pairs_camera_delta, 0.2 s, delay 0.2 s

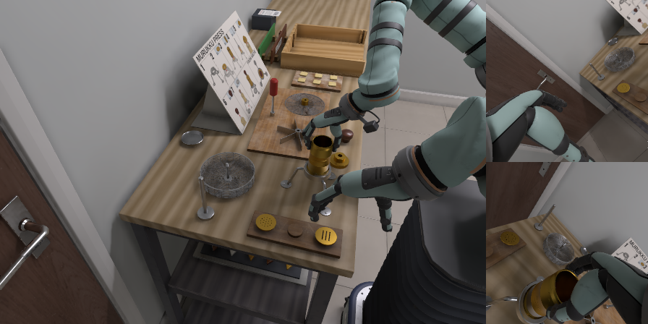R 196 -41 843, 2 74 67, -95 -20 24, 47, tips 11 7 104, 20 66 105, 6 66 105. L 157 81 483, 2 73 68, 96 18 -22, 81, tips 13 10 103, 18 -89 104, 3 -90 105. Base. Camera 709, -2 -73 -68

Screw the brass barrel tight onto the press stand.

R: position x=+1 y=+1 z=+0 rotation rx=+1.1 ry=+37.5 rz=+34.1 grip=-15 thumb thumb_x=+4 thumb_y=+19 thumb_z=-2 index index_x=-1 index_y=-9 index_z=-1 middle middle_x=+0 middle_y=-12 middle_z=-2 | L: position x=+0 y=+1 z=-1 rotation rx=+0.1 ry=+0.0 rz=+0.0 | base forward=+0 left=+0 turn_left=+0.0
